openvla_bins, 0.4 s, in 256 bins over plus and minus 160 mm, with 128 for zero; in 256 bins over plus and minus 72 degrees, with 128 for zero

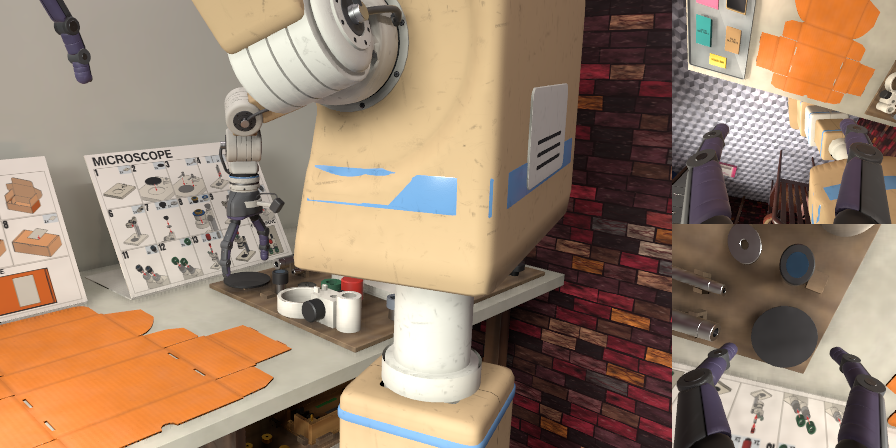R -181 75 1333, -1 97 24, -49 21 -85, 110, tips 0 -64 146, 0 63 147. L -317 -155 672, -1 97 24, 47 -21 86, 126, tips 0 75 146, 0 -74 147. Base. Camera 452, 1 -97 -24

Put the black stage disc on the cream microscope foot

127 150 132 128 128 128 222 128 128 128 128 128 128 128 128 128 128 128 128 255 128 128 128 128 128 128 128 128 128
